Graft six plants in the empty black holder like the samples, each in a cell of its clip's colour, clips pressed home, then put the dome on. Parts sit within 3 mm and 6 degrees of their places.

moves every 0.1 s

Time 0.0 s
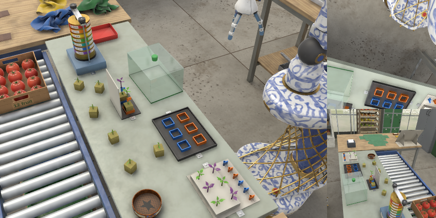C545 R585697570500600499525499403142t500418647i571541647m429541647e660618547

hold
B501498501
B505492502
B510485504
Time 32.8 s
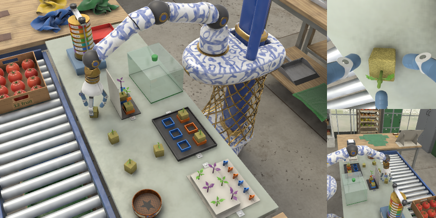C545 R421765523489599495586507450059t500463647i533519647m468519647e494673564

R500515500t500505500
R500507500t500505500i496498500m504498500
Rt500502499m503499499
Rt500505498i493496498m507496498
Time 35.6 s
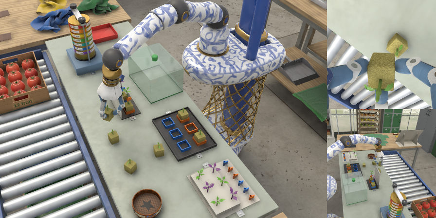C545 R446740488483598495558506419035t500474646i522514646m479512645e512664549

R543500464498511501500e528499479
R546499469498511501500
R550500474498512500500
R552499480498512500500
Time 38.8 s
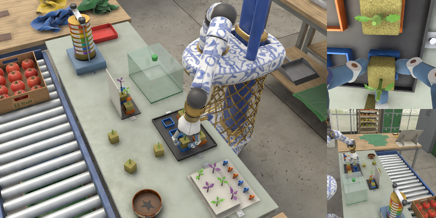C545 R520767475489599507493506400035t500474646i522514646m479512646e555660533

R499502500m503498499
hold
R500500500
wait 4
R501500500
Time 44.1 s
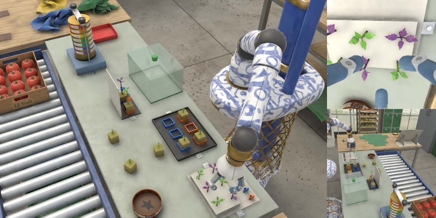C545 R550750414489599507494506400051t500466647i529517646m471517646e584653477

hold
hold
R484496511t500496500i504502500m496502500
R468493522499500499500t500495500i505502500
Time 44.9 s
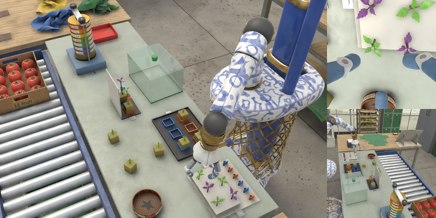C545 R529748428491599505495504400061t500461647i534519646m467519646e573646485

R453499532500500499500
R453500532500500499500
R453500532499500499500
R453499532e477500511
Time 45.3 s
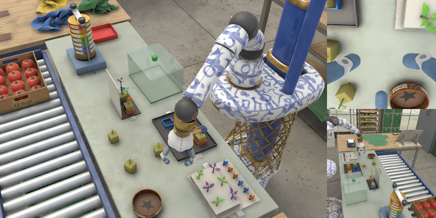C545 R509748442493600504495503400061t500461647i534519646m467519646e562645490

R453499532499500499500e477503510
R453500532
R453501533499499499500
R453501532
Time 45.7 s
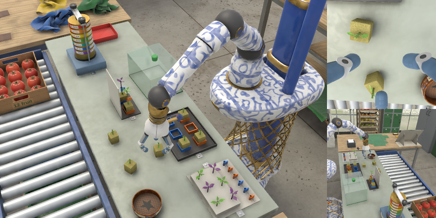C545 R490748456495600502496502400061t500461647i534519646m467519646e551647495

R454502532499500499500
R454502532
R453503532499500499500
R454504532
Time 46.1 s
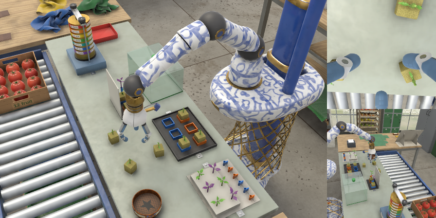C545 R470749469496600501496501400061t500461647i534519646m467519646e538652501

R453506532499499500500
R456508531499499500500
R462511527499500499500
R470512521
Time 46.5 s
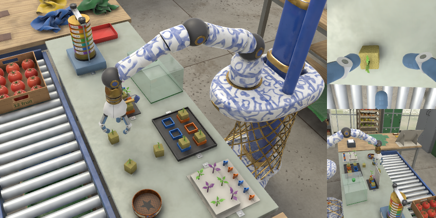C545 R452752482498600500497500400061t500461647i534519646m467519646e525663508

R483508511499500500500
hold
hold
R501499500
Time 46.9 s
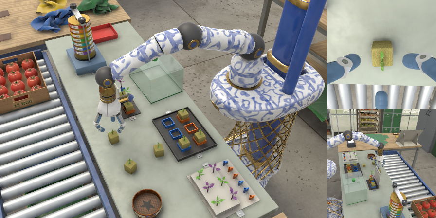C545 R447754485498600499497499400061t500461647i534519646m467519646e522667510

R500501500
R501510500500499500500
R502519499500497500500
R502525499
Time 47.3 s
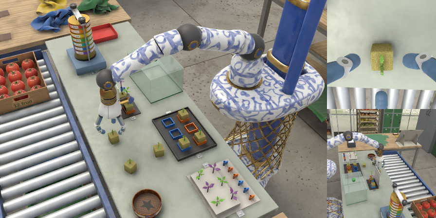C545 R448758485498600499499499400061t500461647i534519646m467519646e521668510

R501525500t500503500i498499500m502499500
R500521500t500505500i496498500m504498500
R500515500t500505500i496498500
R500508500t500505500i496498500m504498500
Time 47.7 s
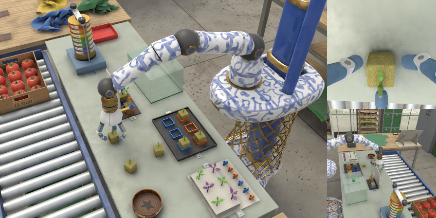C545 R448767485498600499499499400054t500466647i531518646m470517646e519673509

Rt500501500i499499500m501500500
Rt500504499i495497499m504498499
Rt500502500i498499500m501499500
Rt500505500i494497500m505497500
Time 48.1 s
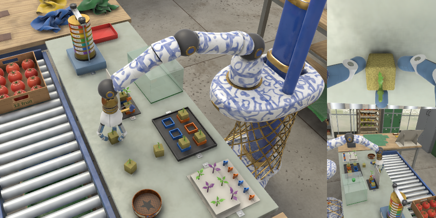C545 R448768485498600499499499400046t500470646i527515646m473516646e519673509

Ri497498501m507496501
Rt500505500i496498500m503498500
Rt500499500i501500500m504498500
Rt500502499i497498499m502499499
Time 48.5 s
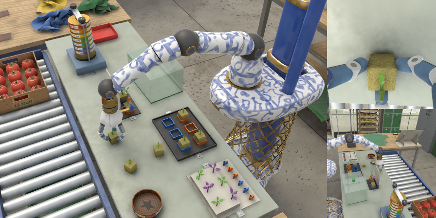C545 R448768485498600499499499400040t500472647i525515647m477514647e519673509

Rt500505498i493495497m507496497
Rt500507498i492495497
hold
hold
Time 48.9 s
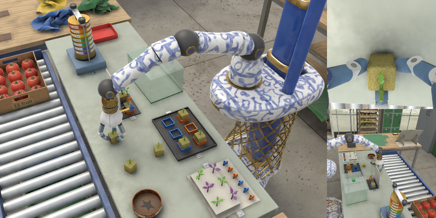C545 R448768485498600499499499400037t500473646i524514646m478513646e519673509

R512487505500501502500e512476498
R525476511499501503500e523454500
R539475516498501503500
R547483520498502502500
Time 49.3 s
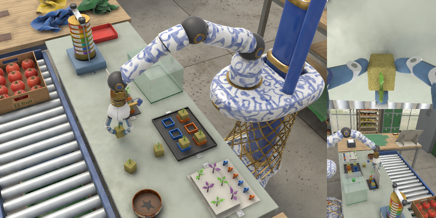C545 R457761489494600497498497400036t500474646i523513646m478513646e527658510

R552489521499502502500
R553492521499501503500
R552495521499501502500
R552497521499501502500
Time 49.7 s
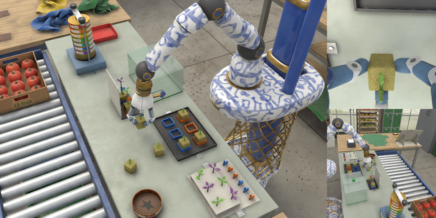C545 R479758497489599495496494400036t500474646i523513646m478513646e541639516

R552499521499502502500
R552501521499502502500
R545504519499501502500
R536506515499501502500i495498499m505496499
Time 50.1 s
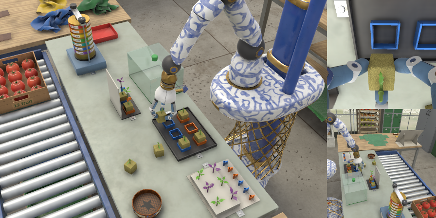C545 R500759506485599493494492400035t500474646i523513646m478513646e553629523

R520504508499501501500
R507501503
R501500501
R500500500
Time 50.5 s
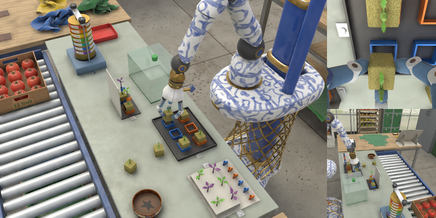C545 R506760508483598492494491401035t500474646i522513646m479512646e554628525

R500501500
R501504499500498500500
R503507499500497500500
R503508499
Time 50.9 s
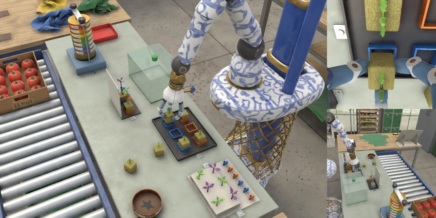C545 R506762508484598492496491400035t500474646i522514646m479512646e553629525

R501507500
R502504501
R503502501
R501502500502500497500
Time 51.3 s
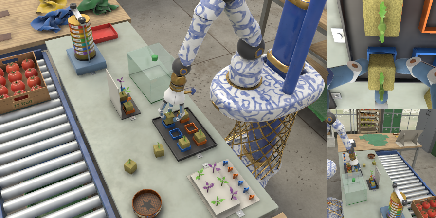C545 R507763508484598492496491400035t500474646i522514646m478512646e552630524

R498505499504500493500t500503499i497496498m504498498
R497508498504500491500t500503499i496495498m506497498e492511484
R497508499504500492500e491511485
R498506499503500494500i497496499m504498499
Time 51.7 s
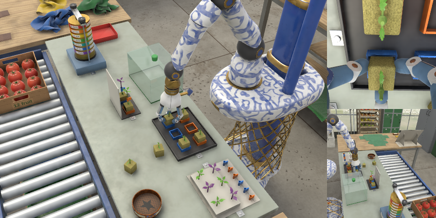C545 R506766507495600498496497400035t500474646i522513646m479512646e549633519

R499505500502500496500i496496498m505498498
hold
hold
hold
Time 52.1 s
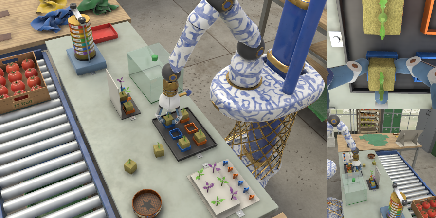C545 R506767507498600499496498400035t500474646i522513646m479512646e547635518

R500499500t500502499i498498499m503499499
R500498500t500501500i500500501m500500501
Rt500499500i501500500m499500500
Rt500498500i501501500m498501500
Rt500497500i502501500
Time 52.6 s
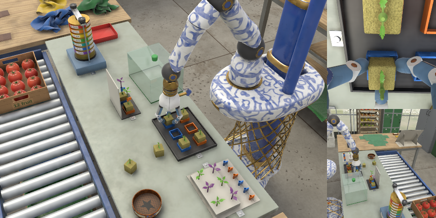C545 R506767507498600499496499400038t500473646i524514647m477513646e547635518

Rt500497500i503501500m497502500
Rt500495500i505502500m495503500
Rm495503500
Rt500497500
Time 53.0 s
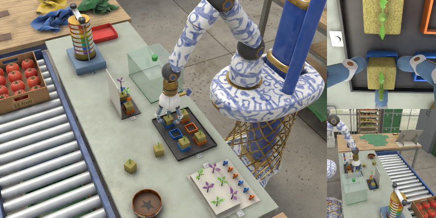C545 R506767507498600499496499400048t500468646i528516647m473515646e547635518

R500496500t500498500i502501500m497502500
R499481498500499500500t500494500i505503500m494503500
R496465494500497500500
R489463482501495500500
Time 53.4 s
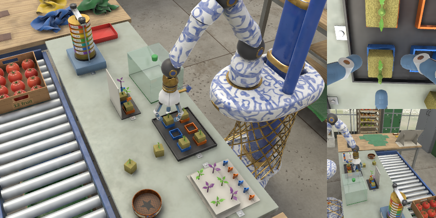C545 R505759506498600498498498400058t500463646i532519647m468518646e552631520

R481470469501493500500
R476480460501492499500
R474486458500492499500
R473491457500492500500
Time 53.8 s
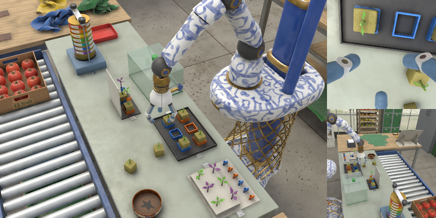C545 R496749491499600500508500400061t500461646i533520647m466519646e552633515

R473493456500492500500
R474496456500492500500
R474499457499492500500
R473502456499492500500
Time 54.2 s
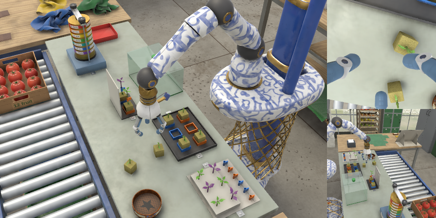C545 R484747473499600500520500402061t500461646i534520647m466519646e544642506

R472504456499492500500e481535476
R473508457500492500500
R475511459500492501500
R480515467499492501500
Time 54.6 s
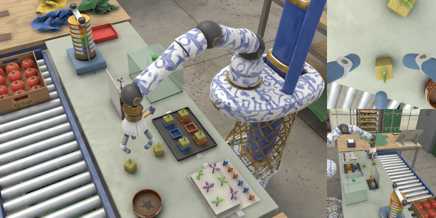C545 R472750455500600501532501405061t500461646i534520647m466519646e536660496

R485517476499492500500
R491512488
hold
R500500500499500501500
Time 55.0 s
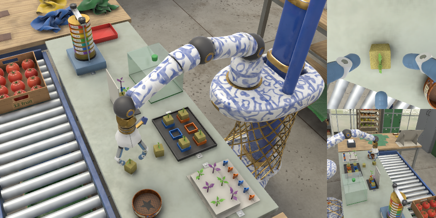C545 R468755448501600500538500408061t500461646i534520647m466519646e531670493

hold
hold
hold
hold
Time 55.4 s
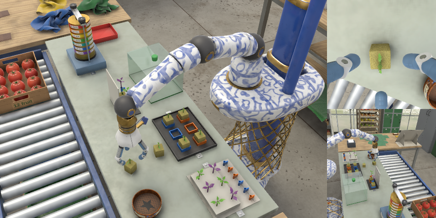C545 R468755448500600500538500408061t500461646i534520647m466519646e532670494

R498509500500498500500
R497519499500497500500
R498525499
R500524500500499500500t500502500i498498500m502499500
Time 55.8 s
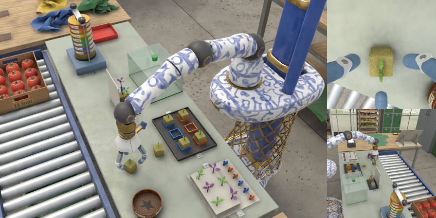C545 R467763448500600500541500409061t500461646i533520647m466519646e530674493

R500521501t500504500i496497500m504498500
R500516500t500504500i496497500
R500508500t500504500i495498500m504498500
R500502500t500504500i496498500m504498500
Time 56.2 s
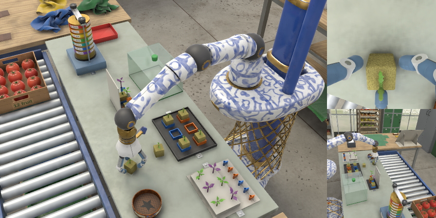C545 R467768448500600500541500409051t500466646i529516647m470517646e529677492

Rt500501500i497499499m502499500
Rt500504499i494496498m506497499
Rt500504500i496498500m503498500
Rt500509501m503498501
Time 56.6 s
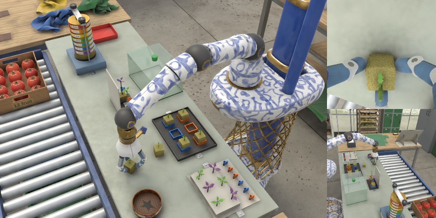C545 R467768448500600500541500409042t500470646i524514646m475514646e529677492

Rt500498501i502501501m503499501
Rm504498500
Rm505497500
Rt500508499i495497499m503498499
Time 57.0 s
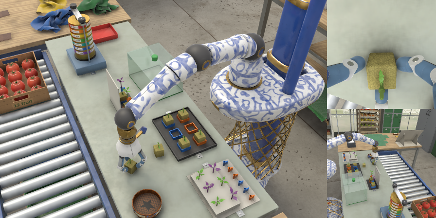C545 R467768448500600500541500409041t500468647i526515647m479512647e529677492

Rt500511497i492495497m505497497
Rt500504500i496498500m501500500
Rt500501499i497497499m504497499
Rt500503499i494495498m508495498
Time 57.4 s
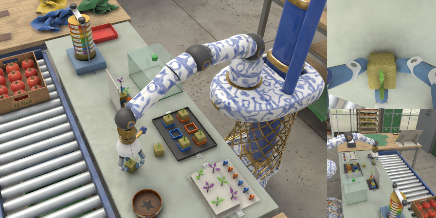C545 R467768448500600500541500409036t500472647i523514647m480511646e529677492

Rt500504498
Rt500506498i493496497
Rt500504499i495498498m503499499
Rm503499499
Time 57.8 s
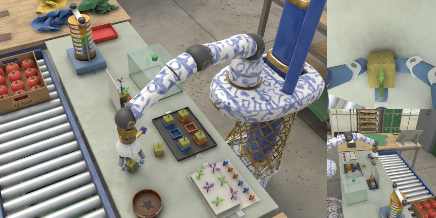C545 R467768448500600500541500409034t500473646i523513646m481510646e529677492

Rm504499499
Rt500503499
R501497502
R504486510499503501500
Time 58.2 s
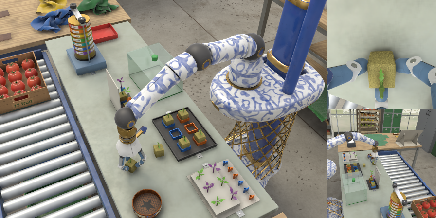C545 R468767449500600500541500409034t500473646i523513646m481511646e529677492

R507474521498507502500
R512473535498509502500
R516480544499509502500t500503499i495497498m506497497
R521486547499510502500t500504499i494497498
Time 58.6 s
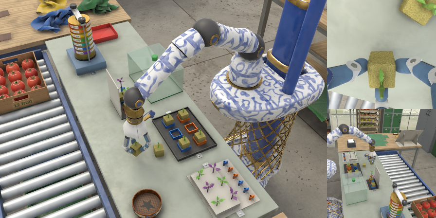C545 R473758464496600497529498404033t500473646i523513646m482511646e535657500

R526489546498510502500i494496498
R531492543498510502500
R537495539499510501500e527467517
R542498533499510501500i494497498
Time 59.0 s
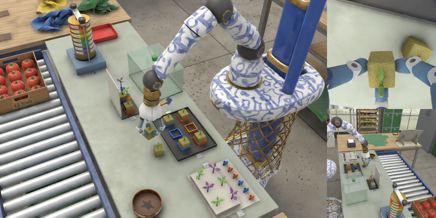C545 R488755481492600494514496401032t500474646i522513646m482510646e545640509

R546500528499510501500
R549503523499509502500
R550506518499509502500
R543509513499510501500t500503499i495498499m504498499
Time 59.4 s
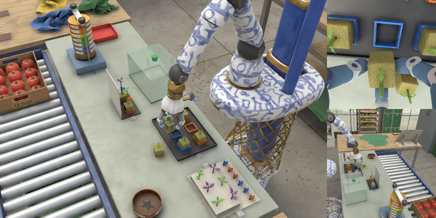C545 R508757490487599493501493400032t500474646i522513646m482510646e557630515

R533511509498509501500i496498499m503499499
R518508505499506501500t500502499
R507503502500502500500
hold
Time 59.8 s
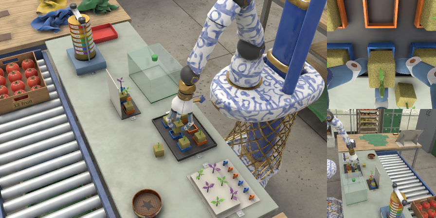C545 R515760491485599493493492401033t500473646i522513646m482511646e561629515

hold
hold
hold
R497501499500501499500
R494503498500502498500
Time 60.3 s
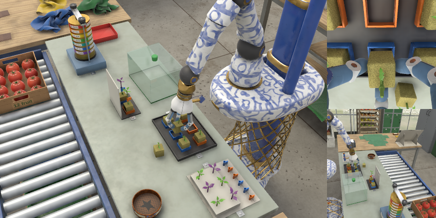C545 R514760491486599493493492401033t500473646i522513646m482511646e560629515

R495505499
R498505499
R500506500
R500506500
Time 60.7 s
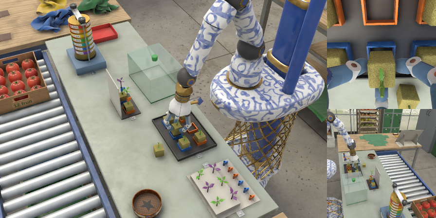C545 R513762491487599493492492401033t500473646i522513646m482511646e558631513

R502504501
R504502502500500499500
R501502501501500496500
R498504499503500493500
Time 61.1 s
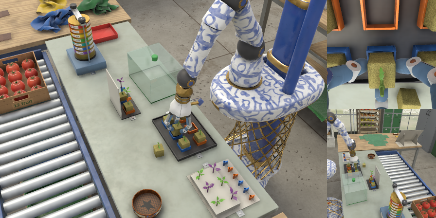C545 R514764491489599494491493401033t500473646i522514646m482511646e556632513

R497507498504500492500
R497507499504500493500
R497506499503500494500
R498505499502500496500
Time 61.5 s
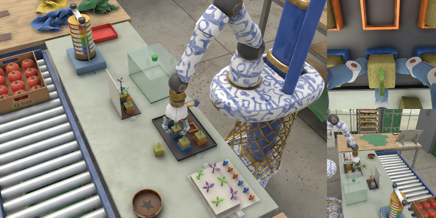C545 R512766491500600499491499400033t500473646i522514646m482511646e552636510

R499503499
R500501500
hold
Ri496496498
Ri497497499
R500499500t500501500i499499500m501500500
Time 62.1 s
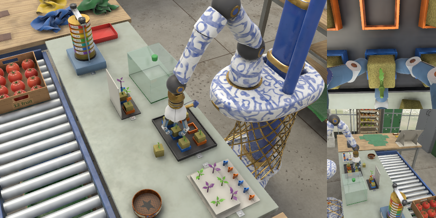C545 R512767490501600500491500400033t500473646i522513646m482511646e551637509

R500498500t500499500i500501500m499500500
Ri501501500m499501500
Rt500498500i502501500m498501500
Rt500497500i502501500m498502500
